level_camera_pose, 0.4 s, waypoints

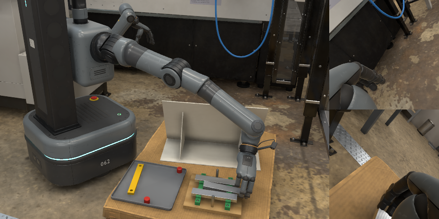R 295 808 1013, -10 99 1, -23 -1 -97, 26, tips 17 25 123, 25 67 125, 6 68 125, -14 42 56. L -116 543 2023, 0 100 0, -77 0 -64, 96, tips 17 13 122, 29 -106 123, 6 -107 125, -18 -107 121. Base. Camera 1000, 0 43 90, 100 -1 0
R574702503490599501477499403026t500500500i500500500m500500500r500500500 L471636756500600500423500436096t500500500i500500500m500500500r500500500 B500500500

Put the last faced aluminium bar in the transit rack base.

R573702504491600502476499403011t504533487i499482495m500484494r500500501
